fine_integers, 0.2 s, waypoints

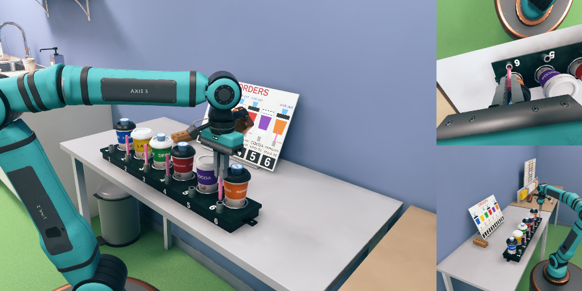R 395 -117 160, 0 0 -100, -39 92 0, 9. Base. Camera 60 -871 572, 37 85 -37, 92 -39 2
39453,-11735,16032,-6286,30757,19,936,0,0,0

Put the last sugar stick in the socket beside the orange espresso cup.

39410,-11750,14422,-6287,30757,20,724,-9,9,0
